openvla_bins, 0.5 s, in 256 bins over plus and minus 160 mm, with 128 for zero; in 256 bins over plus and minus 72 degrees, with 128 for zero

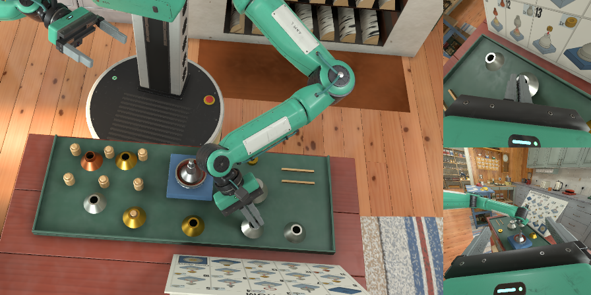R -267 -226 1149, 82 55 -15, -50 58 -64, 110. L 89 186 1257, 51 75 41, -84 54 6, 4. Base. Camera 1233, 7 -48 -88

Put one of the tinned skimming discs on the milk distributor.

128 128 128 128 128 128 255 130 110 108 128 132 132 0 128 128 128
